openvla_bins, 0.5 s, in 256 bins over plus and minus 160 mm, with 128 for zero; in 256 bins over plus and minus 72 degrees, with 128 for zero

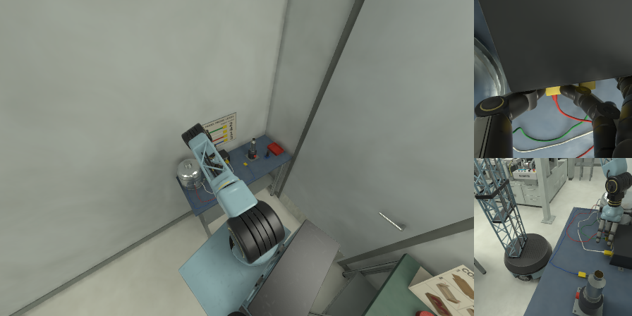R -218 96 1461, -3 61 79, 93 -27 25, 20, tips 0 -23 175, 30 95 176, 0 20 177, -30 95 176. Camera 1222, 0 -66 -75

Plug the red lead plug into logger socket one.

128 128 128 128 128 128 45 128 120 130 128 128 128 128 139 131 128 128 128
